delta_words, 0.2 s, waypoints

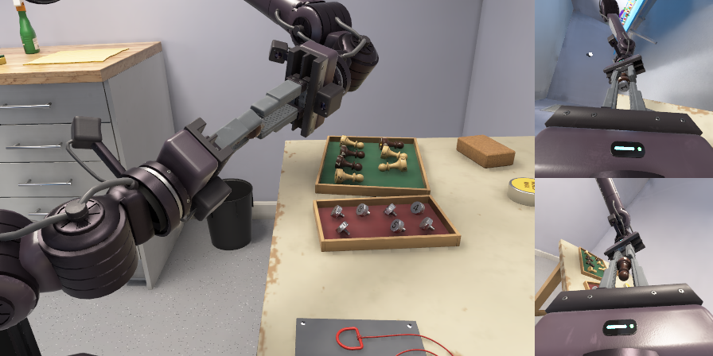R -36 157 462, 58 -18 80, 46 -73 -50, 26. L -14 153 488, -62 14 -77, -14 95 29, 19. Camera 350, -2 43 90, 100 5 0

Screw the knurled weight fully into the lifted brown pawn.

R right 0 tipaway 13 ccw 3 tipleft 16 close 26 L left 1 tipnear 13 cw 3 tipright 16 close 7
